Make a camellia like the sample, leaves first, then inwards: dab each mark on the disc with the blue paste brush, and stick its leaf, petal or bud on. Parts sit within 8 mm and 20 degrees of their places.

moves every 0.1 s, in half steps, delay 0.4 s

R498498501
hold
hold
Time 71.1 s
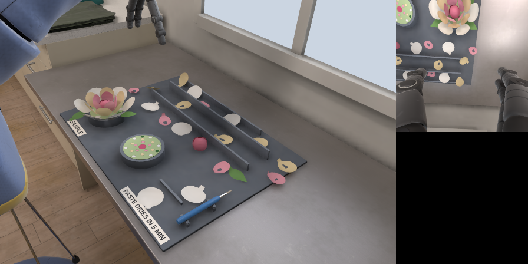C537 R460592516500600499439500579152t500408677i515590678m485590678e498480417

R496498500
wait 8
Re502502506
hold
Re505498507
R497502499
Re505496507
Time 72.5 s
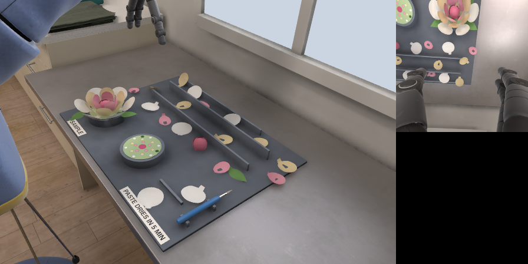C537 R460592516500600499439500579152t500408677i515590678m485590678e498480417

Re506494509
Re506490510
R496498502e508494510
Re508494510
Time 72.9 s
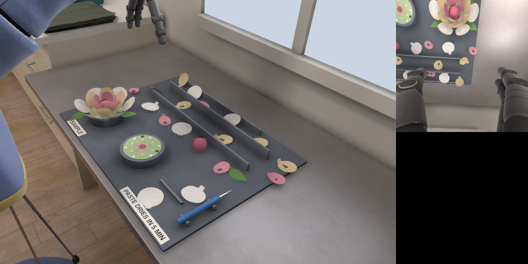C537 R460592516500600499439500579152t500408677i515590678m485590678e499479417

Re508492510
Re508490510
Re508490510
Re509490511
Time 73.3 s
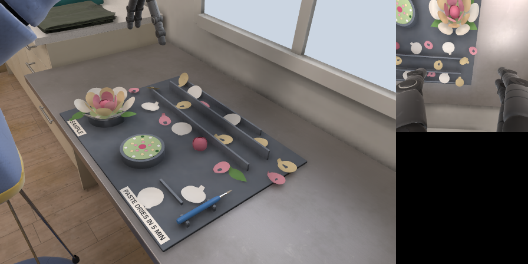C537 R460593516500600499439500579152t500408677i515590678m485590678e500477419

Re509488511
Re507488512
Re507488512
Re509488511
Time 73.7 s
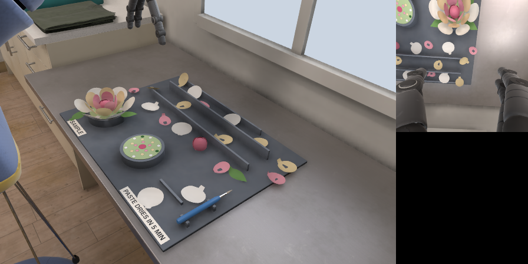C537 R460593516500600499439500579152t500408677i515590678m485590678e501474420

Re510488513
Re508488514
R496500502e507488512
Re507490512
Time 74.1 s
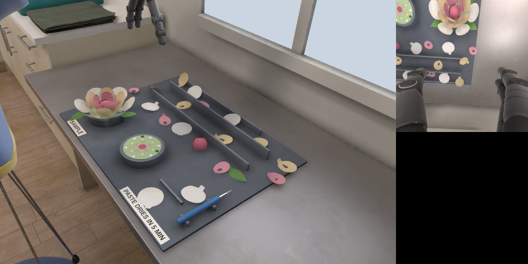C537 R460593516500600499439500579152t500408677i515590678m485590678e503471422

Re507488512
Re507486512
Re507488512
Re506488510
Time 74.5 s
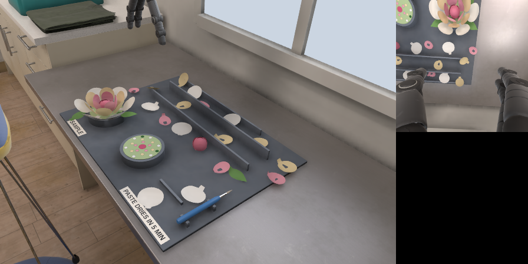C537 R460593516500600499439500579152t500408677i515590678m485590678e504467425

Re505488511
Re505490511
Re505490511
Re505490511
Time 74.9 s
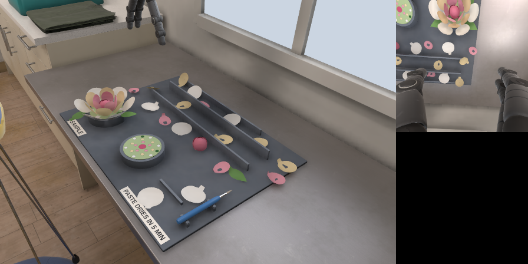C537 R460593516500600499439500579152t500408677i515590678m485590678e505464427

Re505488511
Re505488511
Re505488511
Re503488512
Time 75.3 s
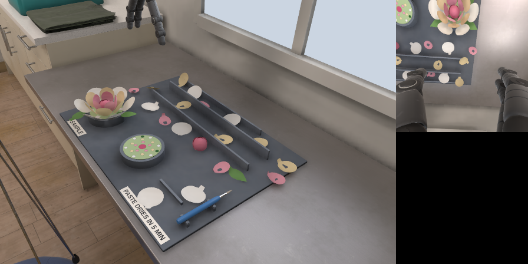C537 R460593516500600499439500579152t500408677i515590678m485590678e506461429

R498496501e502488510
Re502490510
Re502490510
Re502488510
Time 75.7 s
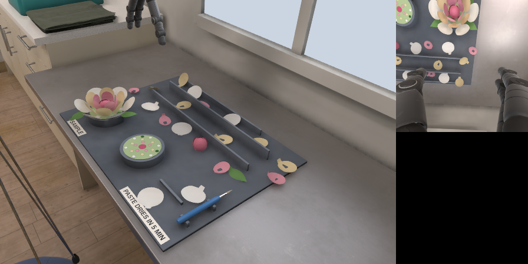C537 R460593516500600499439500579152t500408677i515590678m485590678e507457432

Re501492508
Re501494508
Re500494506
Re500492506
